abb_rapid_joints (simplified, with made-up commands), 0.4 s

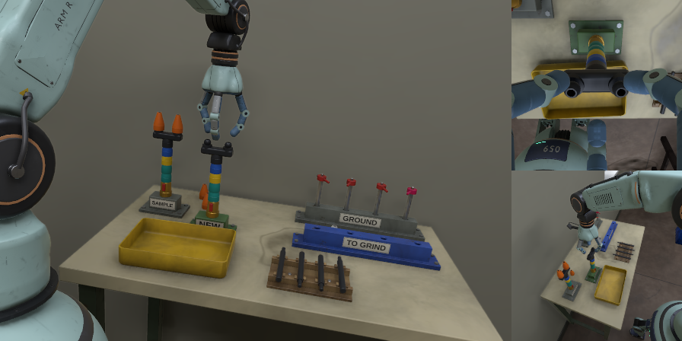R joints 22 20 89 2 64 99, 478 -187 258, 1 0 -100, -53 -85 0, 52, tips 0 -34 146, 29 17 146, -30 17 147. Torso joints 304. Base. Camera -429 -356 469, 95 8 -31, 11 -99 10
MoveAbsJ [21.7,20.4,89.4,2.3,64.4,99.2], v10, fine, tool0;
g_MoveTo 52.5;
Set_thumb [0.0,-34.3,146.4];
Set_index [29.3,17.3,146.3];
Set_middle [-29.6,17.5,146.9];
Set_torso [303.6];
Set_base [0.0,0.0,0.0];

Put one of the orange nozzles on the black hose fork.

MoveAbsJ [19.6,23.8,83.9,2.1,66.3,98.6], v80, fine, tool0;
g_MoveTo 39.3;
Set_thumb [0.0,-26.7,146.4];
Set_index [23.0,13.1,146.3];
Set_middle [-23.6,13.7,145.9];
